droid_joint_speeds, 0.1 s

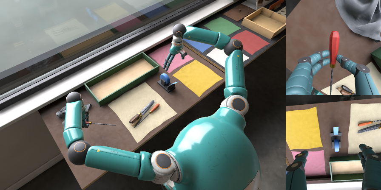R joints 132 77 -85 89 -70 98 131, 543 -274 251, 0 0 -100, 0 100 0, 126, tips 0 -75 146, 12 74 147, -12 74 147. L joints 116 77 -90 78 -76 83 -16, 594 362 110, 0 0 -100, 75 -66 0, 13, tips 0 15 144, 12 -16 146, -12 -15 146. Torso joints 371. Base. Camera -69 425 1119, 49 -35 -80, -61 -79 -2

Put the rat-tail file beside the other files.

[0.00, 0.01, 0.00, 0.01, 0.00, 0.00, 0.00, 0.00, 0.000, 0.000, 0.000, 0.000, 0.000, 0.000, 0.000, 0.000, 0.000, 0.04, -0.07, 0.09, 0.40, -0.05, 0.02, -0.17, 1.00, 0.000, 0.000, 0.000, 0.000, 0.000, 0.000, 0.000, 0.000, 0.000, -0.001, 0.000, 0.000, 0.00]
